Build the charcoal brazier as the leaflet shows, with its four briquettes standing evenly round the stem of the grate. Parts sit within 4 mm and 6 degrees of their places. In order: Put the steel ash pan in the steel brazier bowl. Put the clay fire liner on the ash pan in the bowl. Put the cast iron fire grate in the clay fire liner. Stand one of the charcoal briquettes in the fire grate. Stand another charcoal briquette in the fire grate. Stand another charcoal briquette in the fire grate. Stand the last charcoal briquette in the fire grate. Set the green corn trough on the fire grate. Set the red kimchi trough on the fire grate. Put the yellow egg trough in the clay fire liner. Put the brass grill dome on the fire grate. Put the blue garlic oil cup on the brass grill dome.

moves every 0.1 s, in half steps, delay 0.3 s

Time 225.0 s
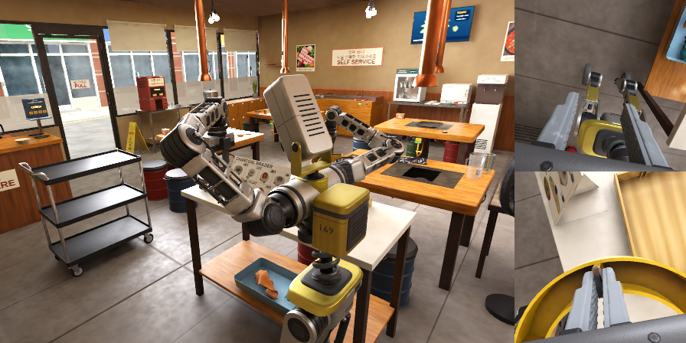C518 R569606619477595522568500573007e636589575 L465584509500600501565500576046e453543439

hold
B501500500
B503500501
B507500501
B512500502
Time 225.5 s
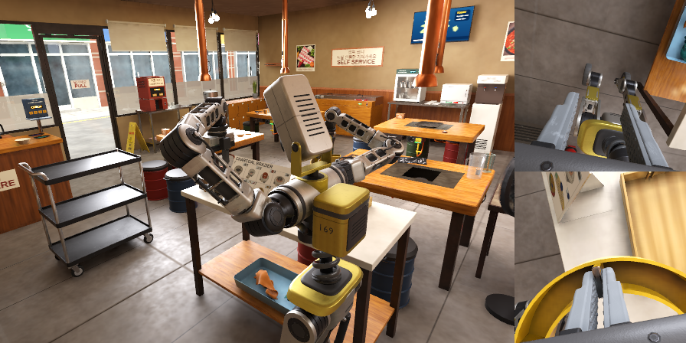C518 R568607618477595521566500575007e636589574 L465584509500600501565500576046e453543439

B518500502
B523500503
B527500504
B532500505
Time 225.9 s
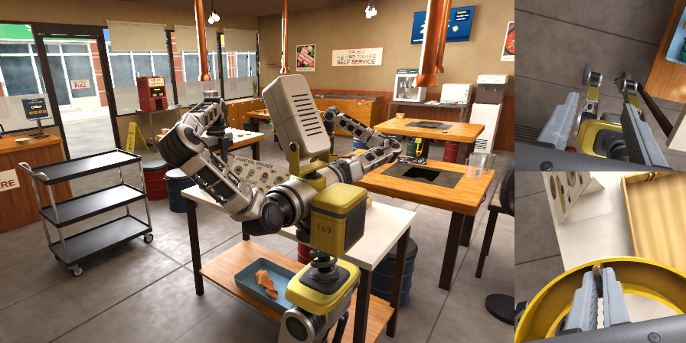C518 R566606620476595521566500575007e634589576 L463584510500600501565500576046e451543440

B537500505
B541500505
B545501506
B549501507
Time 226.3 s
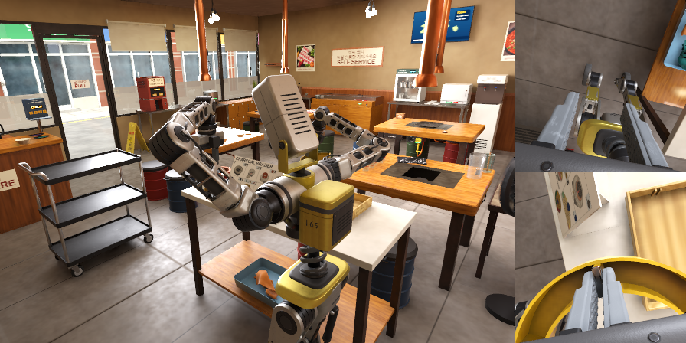C518 R554606629476595521565500576007e620589588 L453584518500600501564500577046e440543449

B553500508
B557500508
B560500508
B563501508
